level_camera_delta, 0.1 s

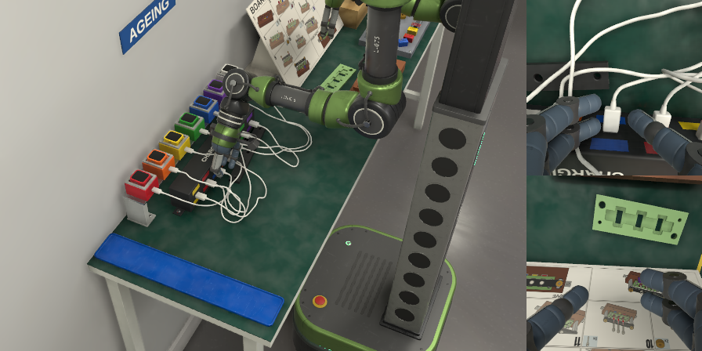R 195 1135 1698, -7 100 2, -29 0 -96, 46, tips 0 -32 146, 12 31 147, -12 31 147. L -104 1235 1217, -9 100 4, -43 -1 -90, 23, tips 0 21 145, 12 -20 147, -12 -19 147. Base. Camera 1292, 0 72 69, 100 0 0

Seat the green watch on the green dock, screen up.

R500500500500500500499t500500500i500500500m500499500 L500503501500500500501t500500500i500500500m500499500 B500500500
